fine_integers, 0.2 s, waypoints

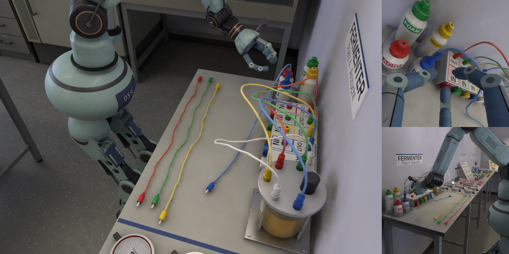R 573 164 167, 84 -29 -45, -18 -95 27, 32, tips 0 -24 146, 21 12 147, -21 12 147. Base. Camera 602 -827 756, -23 69 -69, 95 31 -1
57311,16372,16685,24270,-269,14197,3165,0,-2370,14646,2056,1189,14682,-2082,1199,14679,0,0,0

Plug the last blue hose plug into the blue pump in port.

55963,13169,16859,25106,1596,12954,3140,0,-2420,14678,2084,1173,14661,-2100,1192,14652,2,0,0
